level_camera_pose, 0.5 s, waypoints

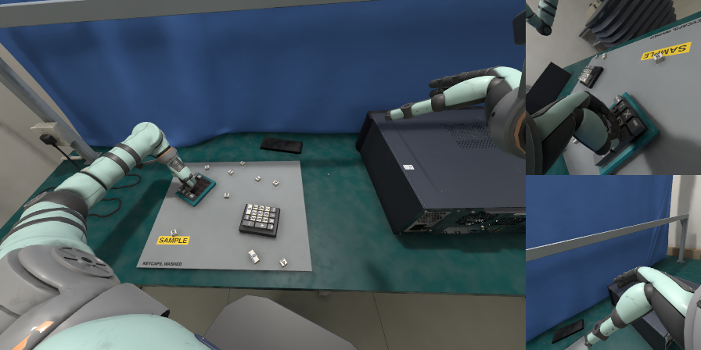R 199 155 247, -45 56 70, 83 -3 56, 81, tips 13 -10 103, 18 89 104, 3 90 105. L -298 550 413, -5 100 3, -87 -5 50, 0, tips 14 -34 91, 16 -43 91, 5 -36 62. Base. Camera 594, -5 77 63, 100 6 0
R550539312455556570583497556081t500500500i500500500m500500500 L426638353495600503413495550000t500500500i500500500m500500500 B500500500

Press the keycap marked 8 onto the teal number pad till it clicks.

R549539312455556570583496556081 L426633353496600503413495550000t501496497i501504498m500500497
